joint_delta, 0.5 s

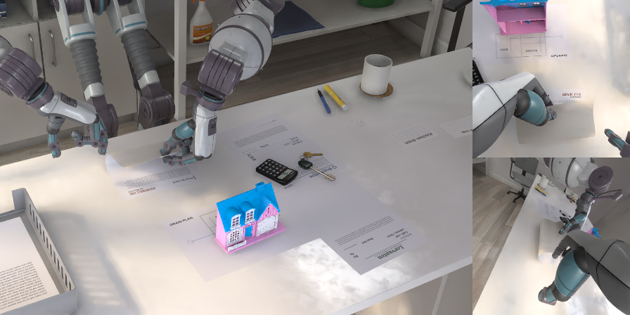R joints 66 53 -28 90 90 -80 -52, 723 -370 88, -1 0 -100, 34 94 0, 56, tips 21 6 153, 22 111 154, 8 54 93. L joints 93 5 -62 59 71 -88 74, 799 -178 69, -60 -51 -62, -63 -18 75, 0, tips 22 -55 152, 24 -72 155, 9 -55 80. Torso joints 408. Camera 2104 -780 1106, -69 42 -59, 49 87 5

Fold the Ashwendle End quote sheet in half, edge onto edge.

R500500500499501500499501t500500500i500501500m500500501 L502493497478486520484501t500495498i501508497m500500499
